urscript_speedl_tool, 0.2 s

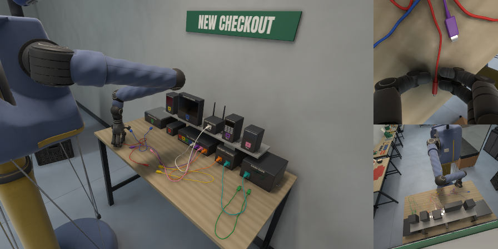R -427 786 1196, 0 100 0, -15 0 -99, 14, tips 0 -20 158, 15 17 159, -15 17 159. Base. Camera 787, 3 45 89, 100 -6 0

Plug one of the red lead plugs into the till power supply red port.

speedl(in_tool([0.000, 0.000, 0.000, 0.00, 0.00, 0.00]), a=5)
rq_move(228)
set_thumb([0.000, 0.000, 0.000])
set_index([0.000, 0.000, 0.000])
set_middle([0.000, 0.000, 0.000])
set_base([0.000, 0.000, 0.00])
